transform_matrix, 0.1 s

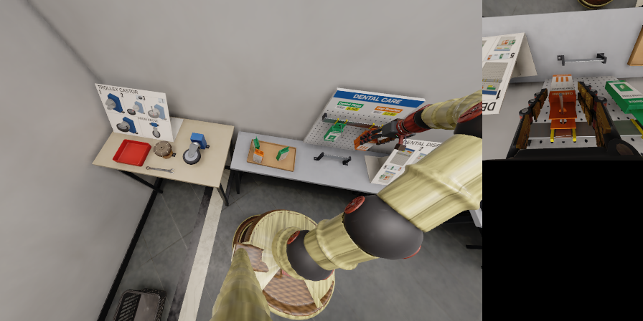R 606 -352 248, 26 -1 -96, -2 100 -1, 68. Base. Camera 38 200 944, 42 9 -90, 21 -98 0
matrix: -0.964 -0.018 0.264 0.606 -0.020 1.000 -0.006 -0.352 -0.264 -0.011 -0.964 0.248; gripper: 0.068
base: 0.000 0.000 0.000

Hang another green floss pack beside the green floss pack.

matrix: -0.964 -0.018 0.264 0.604 -0.020 1.000 -0.006 -0.353 -0.264 -0.011 -0.964 0.248; gripper: 0.069
